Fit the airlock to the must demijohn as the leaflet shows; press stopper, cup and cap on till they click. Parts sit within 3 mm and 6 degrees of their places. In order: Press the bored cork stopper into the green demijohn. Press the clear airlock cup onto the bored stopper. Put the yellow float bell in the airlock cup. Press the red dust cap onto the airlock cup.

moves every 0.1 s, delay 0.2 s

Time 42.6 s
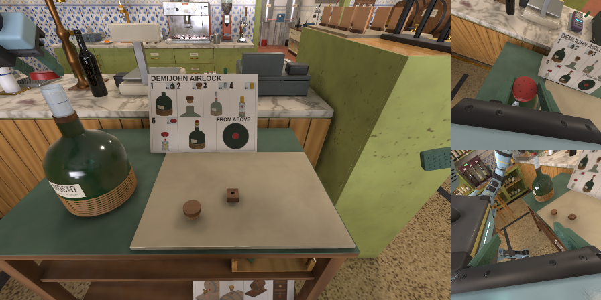C536 R547531278412543519530520593110e621575242 L402529362489572569599500515048e369539282 E515536

L500501499
L500506499
L501510500500501500500
L501508500
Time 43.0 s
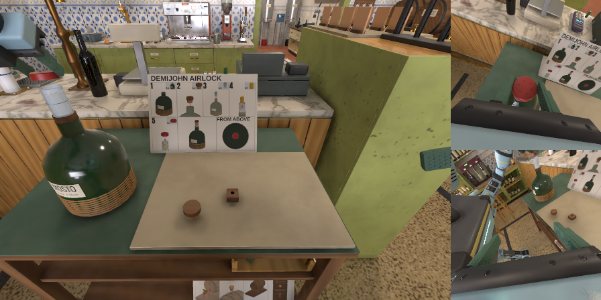C536 R547531278412543519530520593110e621575242 L402529362489572569599500516048e369539281 E515536

L500504500
L500502498
L501501497
L500501497501500500500
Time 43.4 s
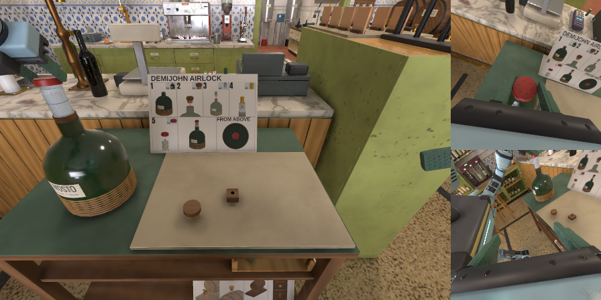C536 R547531278412543519530520593110e621575242 L403532362489572569599500515048e368540280 E515536

L500501499503500501500
L500501500505500501500
L500502500506500501500
L499502500507500501500
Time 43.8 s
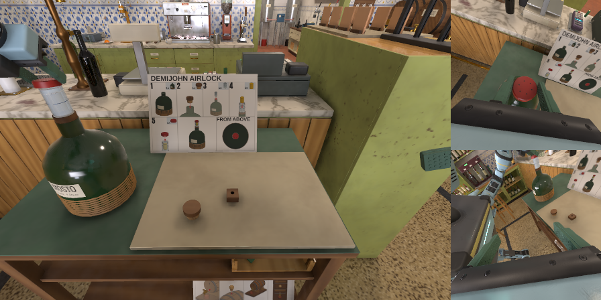C536 R547531278412543519530520593110e621575242 L403532362489570570599500515048e367540279 E515536

L499502500507500501500
hold
hold
hold
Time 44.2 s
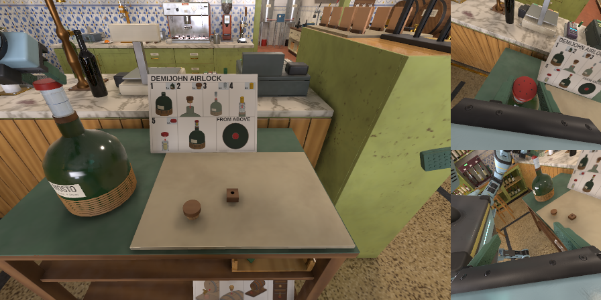C536 R547531278412543519530520593110e621575242 L403533362488562577599500515048e364542275 E515536

L500506500
L500510500
L499513501498500500500
L499514502497500500500
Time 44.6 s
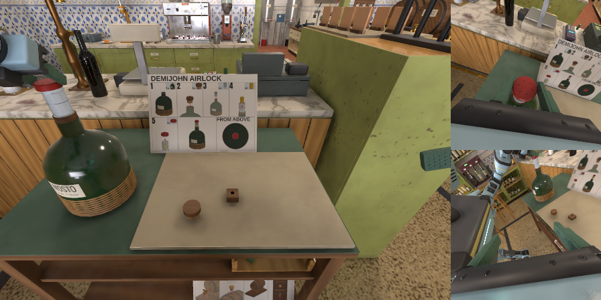C536 R547531278412543519530520593110e621575242 L403533361488561579599500515048e363542274 E515536

L499514503
hold
hold
L499508502498500500500
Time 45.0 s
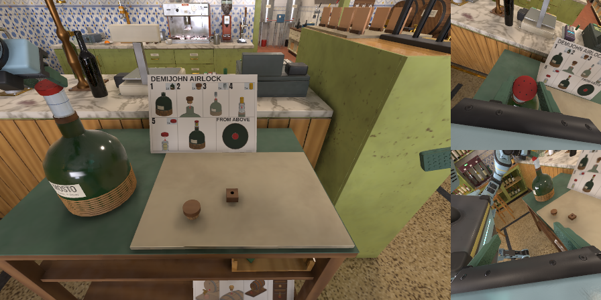C536 R547531278412543519530520593110e621575242 L403534362489560579599499515048e362542273 E515536

L500504500499500500514
hold
hold
L500499500
L501498500
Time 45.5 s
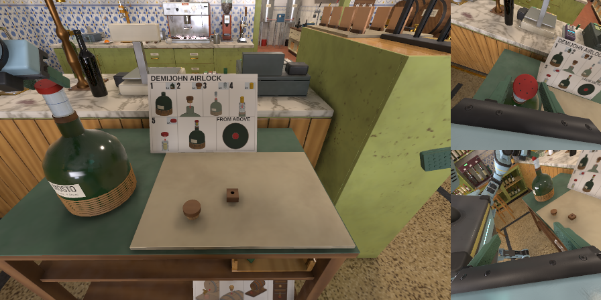C536 R547531277412543519530520593110e621575242 L403535361489561578599499515062e363542272 E515536

L500494500
L500489499498500500500
L500488498
L500490499498500501500
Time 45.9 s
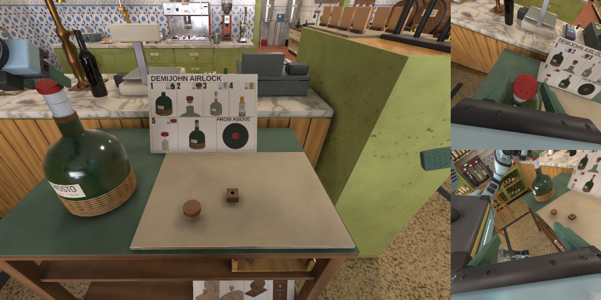C536 R547531278412543519530520593110e621575242 L403533361489561578599499515062e364542274 E515536

L500494499
hold
hold
L500500500500500500464
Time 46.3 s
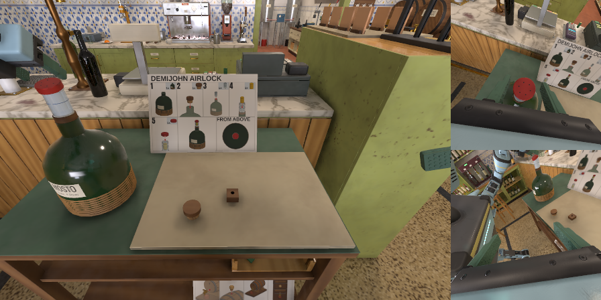C536 R547531278412543519530520593110e621575242 L403530360488563577599500515062e365541276 E515536

hold
hold
hold
hold
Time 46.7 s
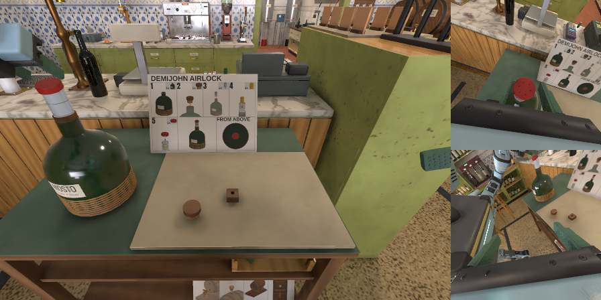C536 R547531278412543519530520593110e621575242 L403530360488563577599500515046e365541276 E515536

hold
L500501500
L500505501
L500509501
L500511501499499499500
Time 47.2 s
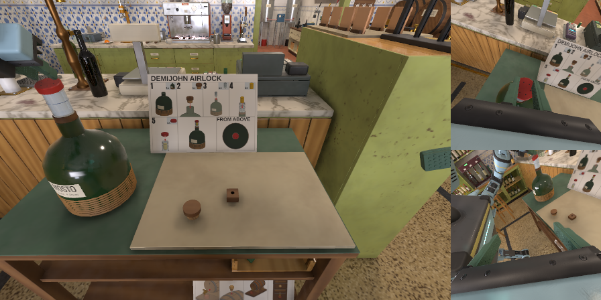C536 R547531278412543519530520593110e621575242 L403530360488563577599500515026e365541276 E515536

L499511501
L500510501498500500500
hold
hold
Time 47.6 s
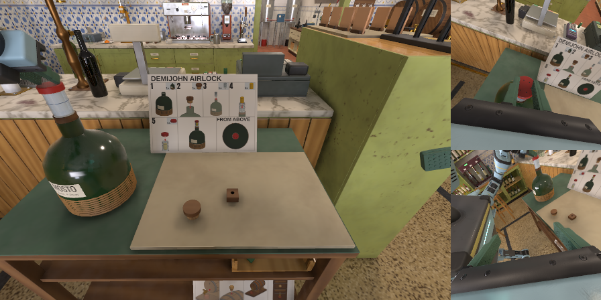C536 R547531278412543519530520593110e621575242 L403532361488563577599499516026e364542275 E515536

L499509502
L499508502
L500501501498500500500
L501493500499500500540e502496504
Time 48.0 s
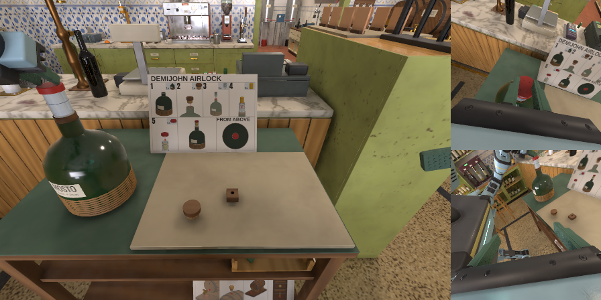C536 R547531278412543519530520593110e621575242 L403532361488563577599500515026e364542275 E515536

L501485493500500500540e502494501
L503481483501500500540e501493499
L510478473500500500540e501494501
L516475466500500500540e504491505
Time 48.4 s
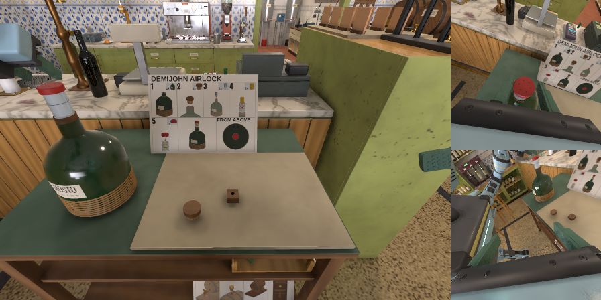C536 R547531278412543519530520593110e621575241 L403529358488563577599500515054e365541276 E515536

L526479466500500500534e508491511
L532486469e512491516
L528493477e512492515
L520496484e509490509
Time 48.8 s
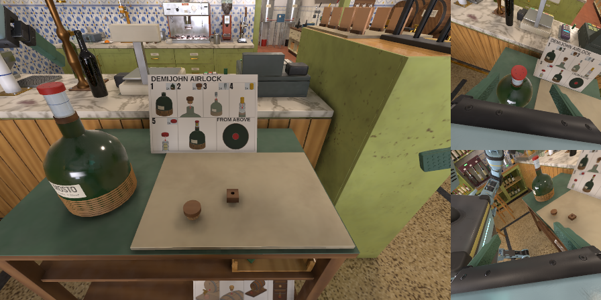C536 R547531278412543519530520593110e621575242 L412520345488563577599500515110e366537278 E515536

L511498492e503493503
Le500497500
hold
hold
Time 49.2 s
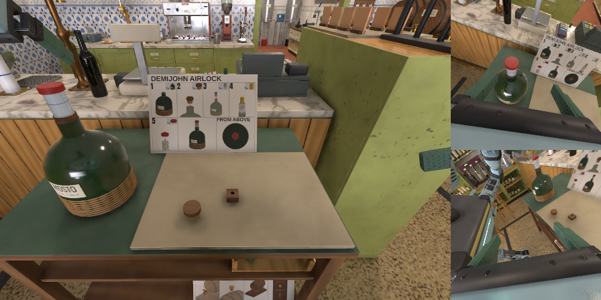C536 R547531278412543519530520593110e621575242 L419518339488563577599500516110e369534282 E515536

hold
hold
hold
hold
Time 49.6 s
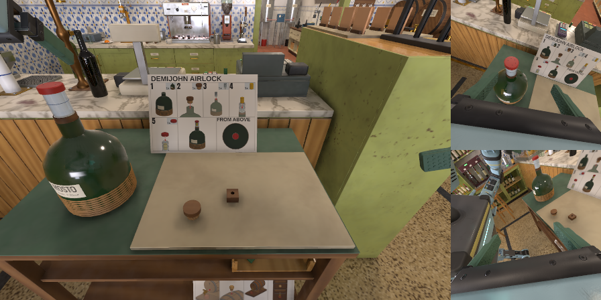C536 R547531278412543519530520593110e621575242 L419518339488563577599500515110e369534282 E515536

hold
hold
hold
hold
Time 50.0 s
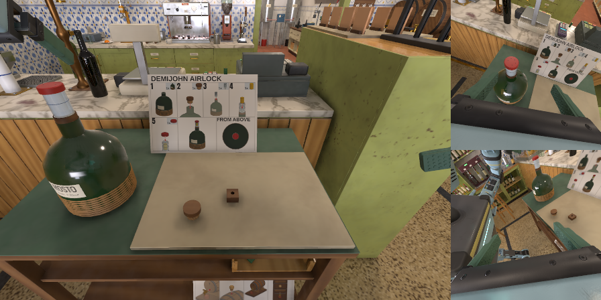C536 R547531278412543519530520593110e621575242 L419518339488563577599500515110e369534282 E515536

done
